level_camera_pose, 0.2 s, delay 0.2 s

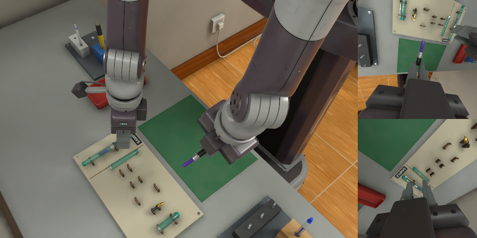R -126 641 407, -14 99 -9, 8 -7 -99, 27. L 62 566 338, -21 94 26, -59 -33 73, 9. Base. Camera 721, 0 81 58, 100 0 0
R468660352486599491508493401027 L515642334479594526441467573009 B500500500

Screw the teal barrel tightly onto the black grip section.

R470664351498600499551500414027 L515642335479594526441467573000
